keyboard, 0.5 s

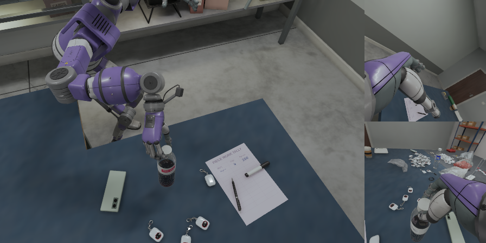R -25 734 396, 36 91 -21, -37 -6 -93, 27, tips 14 27 124, 21 68 125, 3 69 125, -12 63 122. L 11 505 863, 25 14 -96, -96 -5 -26, 96, tips 15 12 123, 21 -106 124, 4 -106 125, -13 -107 122. Camera 1006, 3 82 57, 100 -4 0

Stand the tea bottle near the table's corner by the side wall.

R> d71 r1 w75 q14 x15
